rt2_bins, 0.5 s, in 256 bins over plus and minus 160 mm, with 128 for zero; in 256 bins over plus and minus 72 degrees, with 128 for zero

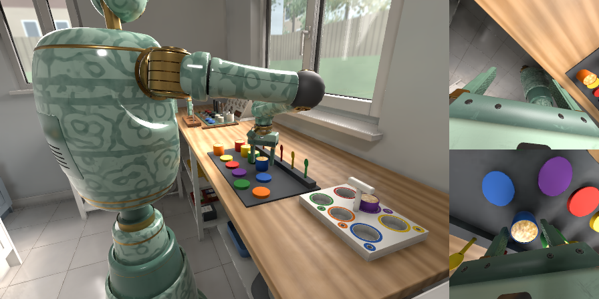R 437 -245 47, 0 1 -100, -26 97 1, 66. L 469 279 187, 0 0 -100, 0 -100 0, 110. Base. Camera -270 -686 419, 69 63 -36, 66 -75 -4

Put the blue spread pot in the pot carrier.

0 128 128 128 128 128 128 146 128 128 128 128 128 128 0 128 128 128
